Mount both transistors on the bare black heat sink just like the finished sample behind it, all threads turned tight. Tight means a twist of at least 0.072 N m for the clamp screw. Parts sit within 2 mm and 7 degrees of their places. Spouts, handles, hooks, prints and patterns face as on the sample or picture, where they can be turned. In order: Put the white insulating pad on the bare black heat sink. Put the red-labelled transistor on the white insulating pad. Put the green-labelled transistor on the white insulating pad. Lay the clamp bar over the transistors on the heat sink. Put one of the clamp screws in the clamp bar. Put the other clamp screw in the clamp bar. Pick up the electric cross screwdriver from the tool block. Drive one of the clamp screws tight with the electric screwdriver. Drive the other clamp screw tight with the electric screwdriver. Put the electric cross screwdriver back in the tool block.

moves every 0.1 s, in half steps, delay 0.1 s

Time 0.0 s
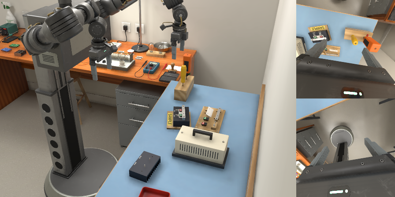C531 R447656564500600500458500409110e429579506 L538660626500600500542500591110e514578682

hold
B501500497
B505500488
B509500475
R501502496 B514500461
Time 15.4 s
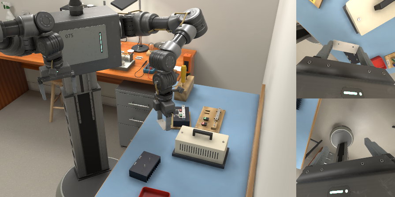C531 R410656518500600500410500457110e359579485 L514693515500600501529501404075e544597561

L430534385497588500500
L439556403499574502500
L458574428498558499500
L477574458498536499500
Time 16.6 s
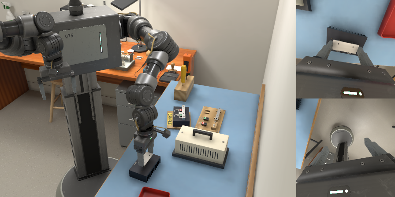C531 R410656518500600500410500457110e358579485 L496715488500600500455500411075e515614539

L502508501e504516501
hold
hold
L500500500
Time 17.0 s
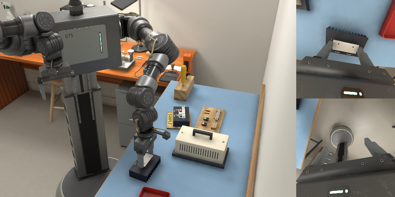C531 R410656518500600500410500457110e358579485 L496716488500600500455500411075e515616539

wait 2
L500502500
L500504500
L500506500501502498500
L500506500
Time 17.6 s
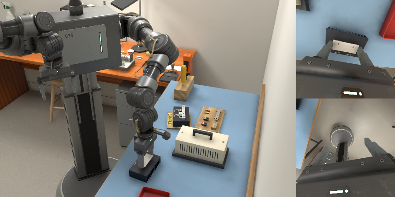C531 R410656518500600500410500457110e359579485 L496717488500600500455500411075e515617539

L500506500
L500506500
L500508500
L500510500
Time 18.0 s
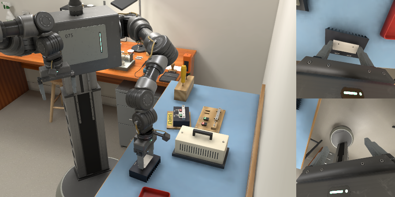C531 R410656518500600500410500457110e359579485 L496718488501600500454501411075e514618538

L500510500
L500508500
L500504500500500500510
L499502502500500500508
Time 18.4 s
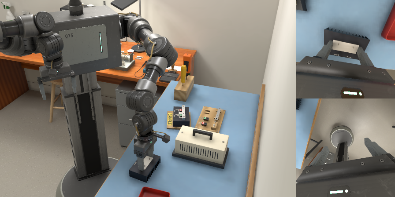C531 R410656518500600500410500457110e359579485 L496720488501600500454501411075e514619538

hold
hold
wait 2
L502480501
L503458502
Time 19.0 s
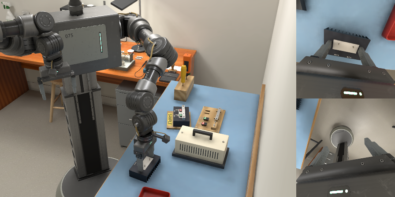C531 R410656518500600500410500457110e359579485 L496720488501600500454501411083e514619538

L511426509500498500500
L519406521
L542398544500498500500
L564408567500498500460
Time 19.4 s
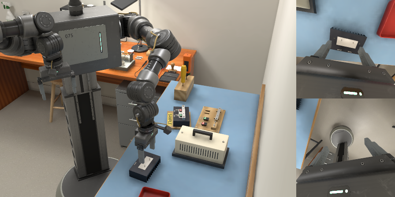C531 R410656517500600500410500457110e358579485 L498708489501600500455501411083e518610541

L587434587502496501460e601436578
L595460599502494501460e604454588
L600484606502496501463e603474595
L600496606502496501500e597486600
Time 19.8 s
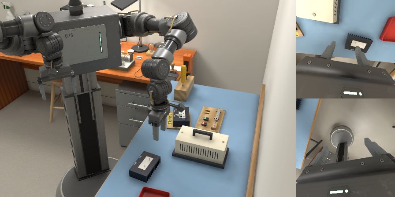C531 R410656518500600500410500457110e358579485 L513694504501600500457500410053e537597554

L601500604502496501500
L600500603500494500500
L598500604
L598500604500496500500
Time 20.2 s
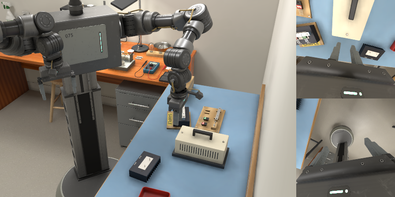C531 R410656518500600500410500457110e358579485 L533693525500600500460500408031e555596575

L600504603502496501500e559522619
L600512603502494501500
L597532600
L587552590501496498500
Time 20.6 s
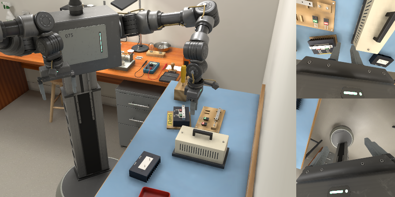C531 R410656518500600500410500457110e358579485 L553694545499600500463500407031e567599599

L568580572e523560570
L550596550e516574541
L527590530500498500500e510568523
L513570513
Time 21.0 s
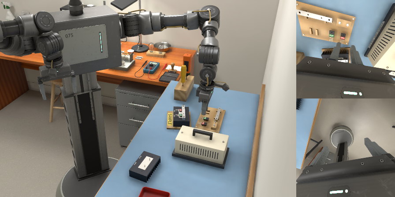C531 R410656518500600500410500457110e358579485 L567708560500600500464500407031e572610613

L503544502
L498522499
L498510499
hold
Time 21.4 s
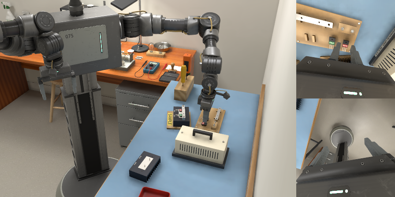C531 R410656518500600500410500457110e358579485 L569719561500600500465500406031e572617613

hold
hold
hold
L498512499
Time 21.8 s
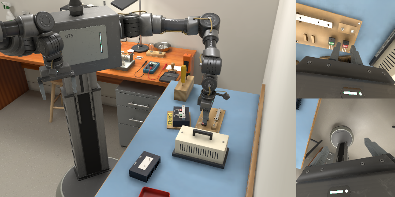C531 R410656518500600500410500457110e358579485 L569719561500600500465500406031e572618613

L498524499
L500532500
L500528500
L500518500
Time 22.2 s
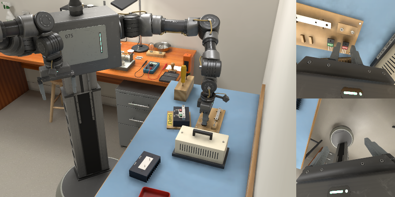C531 R410656518500600500410500457110e358579485 L569723561500600500465500406031e572620612

hold
hold
L499498502498500499484
hold
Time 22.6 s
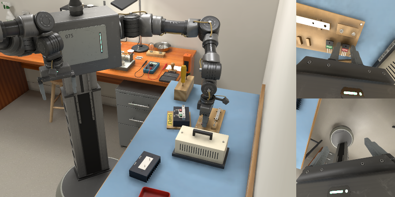C531 R410656518500600500410500457110e358579485 L569725561500600500465500406031e572621611

L500500500
hold
hold
hold
L500482500500500500495
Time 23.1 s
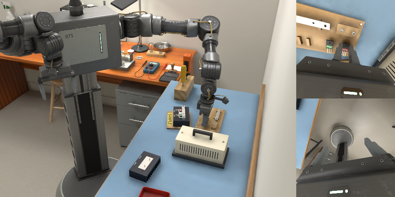C531 R410656518500600500410500457110e358579485 L569725561500600499465500406019e572621612

L498458499
L494426495
L486402492
L470388476503502500500e496444492
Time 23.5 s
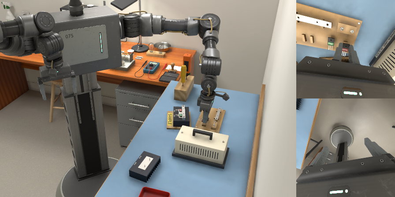C531 R410656518500600500410500457110e358579485 L568718561500600499465499406019e573617614

L450388460503504500500e491436470
L426410438
L408438423502504501500
L397468415502506501500
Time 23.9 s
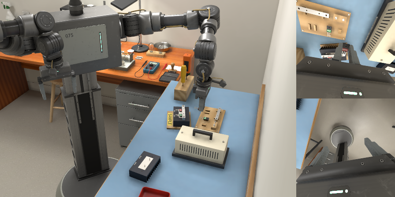C531 R410656518500600500410500457110e359579485 L560697554501600500464500407019e571606609

L393488409500506500500
L391498405499506502500e448476379
L395500403499504502500e438472382
L401498400499504502500e430478385
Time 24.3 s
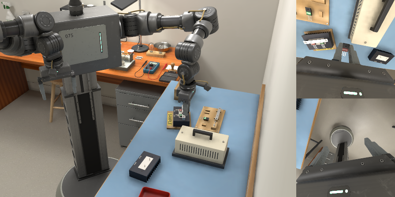C531 R410656518500600500410500457110e359579485 L539693537500600500460500408019e563602587

L402500398500504500500
L406500397498504499500
L408504393498504499500
L413516394499504502500
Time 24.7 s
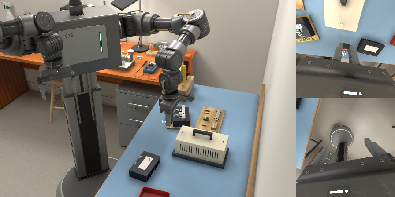C531 R410656518500600500410500457110e359579485 L519693517500600500458500409019e548600565

L415532398499504502500
L429558415
L449578436498502499500
L475580464498502499500
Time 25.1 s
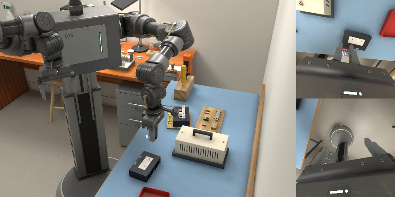C531 R410656518500600500410500457110e359579485 L503699497500600500456500410019e529606547

L491564485
L501540498
L503522500
L502512501
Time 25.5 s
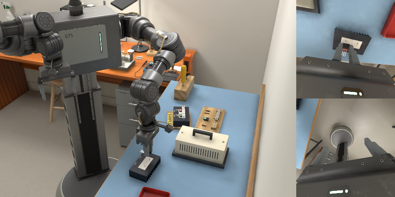C531 R410656517500600500410500457110e359579485 L499712492500600500455500411019e523616542

L500510500
L500510500
L502510501
L502510501
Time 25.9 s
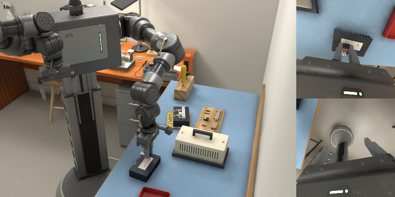C531 R410656518500600500410500457110e359579485 L499714492500600500455500411019e522618542

L502508501
L500506500
hold
hold
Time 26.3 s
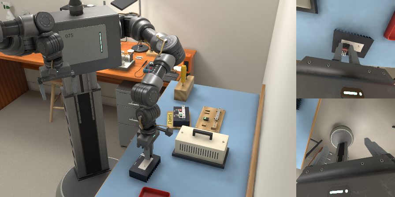C531 R410656518500600500410500457110e358579485 L499716492500600500455500411019e522619542

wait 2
L500504500
L500506500
L499506502500502500500
L499504502
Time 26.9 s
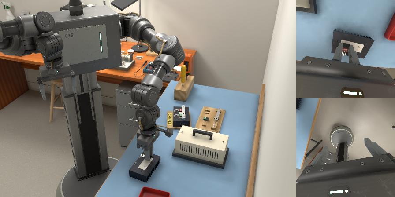C531 R410656518500600500410500457110e358579485 L499717492500600500455500411019e522620542

L500506500
L500508500
L500512500
L500510500
